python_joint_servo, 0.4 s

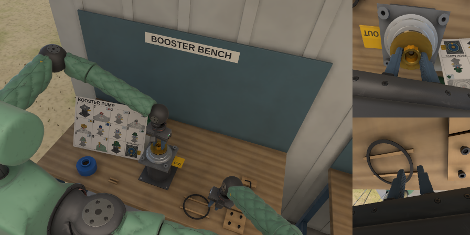R joints 85 85 -120 117 -93 51 -151, 515 -504 805, 0 26 -97, 0 -97 -26, 24. L joints 97 10 -110 104 92 -70 -96, 635 -176 974, 0 0 -100, 14 99 0, 35. Torso joints 752. Base. Camera -151 -510 1997, 68 22 -70, 34 -94 4
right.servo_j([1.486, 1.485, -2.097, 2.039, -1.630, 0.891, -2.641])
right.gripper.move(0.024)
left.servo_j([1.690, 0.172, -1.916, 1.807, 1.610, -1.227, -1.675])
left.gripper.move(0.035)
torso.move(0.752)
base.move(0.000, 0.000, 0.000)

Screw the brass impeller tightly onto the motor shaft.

right.servo_j([1.484, 1.483, -2.098, 2.037, -1.630, 0.888, -2.642])
left.servo_j([1.674, 0.175, -1.901, 1.803, 1.597, -1.242, -2.540])
left.gripper.move(0.024)
torso.move(0.754)
